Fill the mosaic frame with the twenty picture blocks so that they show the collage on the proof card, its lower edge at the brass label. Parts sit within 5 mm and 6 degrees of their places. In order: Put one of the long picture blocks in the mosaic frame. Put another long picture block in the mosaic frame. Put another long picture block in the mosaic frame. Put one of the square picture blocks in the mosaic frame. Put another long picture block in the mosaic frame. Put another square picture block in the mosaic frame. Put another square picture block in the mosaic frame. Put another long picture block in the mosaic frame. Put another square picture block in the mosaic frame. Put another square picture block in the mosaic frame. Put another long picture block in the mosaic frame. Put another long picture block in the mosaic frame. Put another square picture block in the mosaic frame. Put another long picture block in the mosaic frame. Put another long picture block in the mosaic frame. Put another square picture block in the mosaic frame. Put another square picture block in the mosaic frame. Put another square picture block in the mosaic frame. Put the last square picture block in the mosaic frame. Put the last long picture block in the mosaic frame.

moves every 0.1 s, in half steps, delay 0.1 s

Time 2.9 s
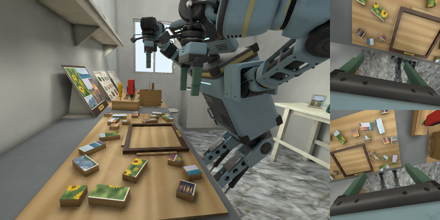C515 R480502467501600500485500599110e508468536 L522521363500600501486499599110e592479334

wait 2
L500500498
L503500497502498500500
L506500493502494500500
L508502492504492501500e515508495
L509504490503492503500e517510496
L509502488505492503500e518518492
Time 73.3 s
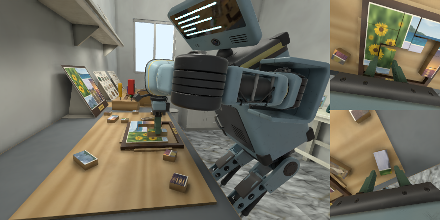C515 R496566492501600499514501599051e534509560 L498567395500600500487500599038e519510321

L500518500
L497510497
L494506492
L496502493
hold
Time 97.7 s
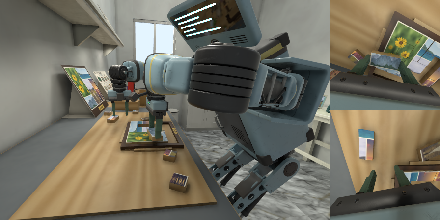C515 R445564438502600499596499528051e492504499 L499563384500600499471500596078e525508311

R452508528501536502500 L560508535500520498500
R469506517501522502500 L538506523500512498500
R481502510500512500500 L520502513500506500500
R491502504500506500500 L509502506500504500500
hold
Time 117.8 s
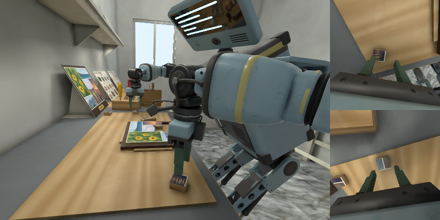C515 R458566488501600499600499510051e512504542 L518565334500600501540499591051e572513280

L503502480
L502502492500496500500
hold
L500500500
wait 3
R498512510
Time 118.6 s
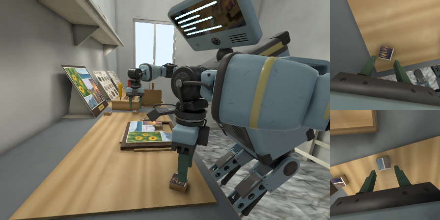C515 R458566488501600499600499510051e512504542 L518566330500600501536499593051e577514280

R498524518
R498530518
R497526512
R499520506
R501514502
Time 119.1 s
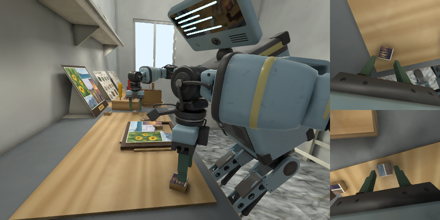C515 R457571491501600499600499510051e513507543 L518566330500600501536499593051e577514280

hold
hold
R499500498500500500482
hold
R500500500
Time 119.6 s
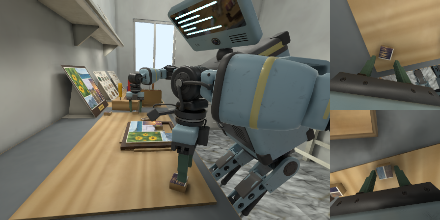C515 R457573491501600499600499510048e513508543 L518566330500600501536499593051e577514279

hold
R500500500500500500492
R500500500500500500492
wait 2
R500488500
R500476500
R503466497500498500500
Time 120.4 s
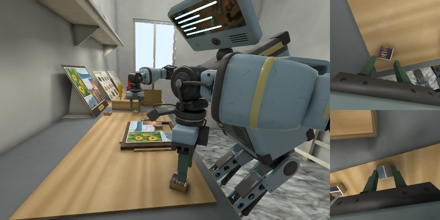C515 R457572491501600499600499509038e513507543 L518566330500600501536499593051e577514280

R507462489500494500500
R519468470500484500500
R533476448500472500500
R547484423500458500500
R560490403500448500500
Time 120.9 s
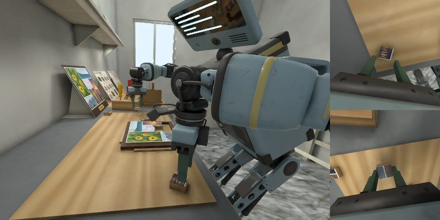C515 R462564483500600499597500525038e513504543 L518566330500600500536499593051e577514279

R568496395500444500500e470486460
R568496395498444500500
R565496396498442500500
R566496394500442500500
R568500395500444500500e459486421
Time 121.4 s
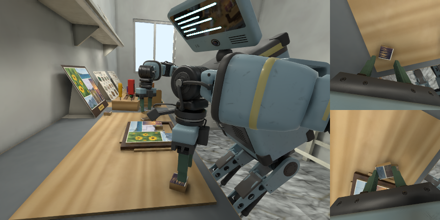C515 R480562455500600499571500571038e504502531 L518566330500600500536499593051e577515279

R566500394500444500500
R566502394498442500500
R568504395499442498500
R568504395500444500500e474498393
R565506398500446500500e482494393
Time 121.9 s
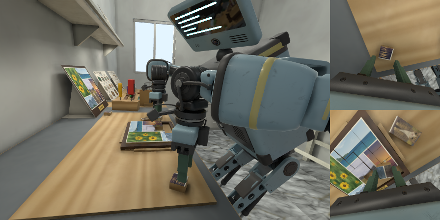C515 R498563427501600500525500597038e494500507 L518566330500600500536499593051e577514280

R556506412498452500500
R543504430498462500500
R530504452500474500500
R519504470500484500500
R510502484500490500500
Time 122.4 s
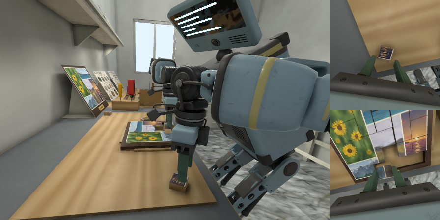C515 R511564408501600500489500599038e492500483 L518566330500600500536499593051e577515279

R504500493 L500500500
hold
hold
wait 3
R500506500 L491512502
R500512500 L482524506498500500500e479498503
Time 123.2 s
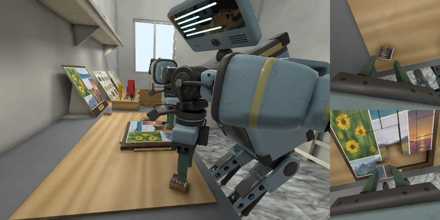C515 R512564407501600500486500599038e492501481 L518566330500600501536499593051e577515279

R500516500 L482532506
R500516500 L486528505
R496510499 L496522501
R494504499 L500512500500500500482
R496508499 L500506500
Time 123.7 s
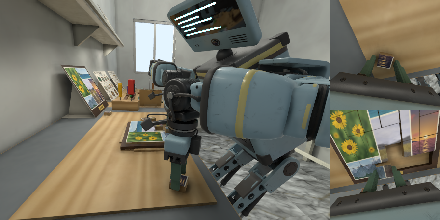C515 R511567406501600500486500599038e491502480 L515573331501600500536500593051e573515280

R498514500
R501512496
R501506494 L500502500500500500492
R501502494 L500502500500500500492
hold
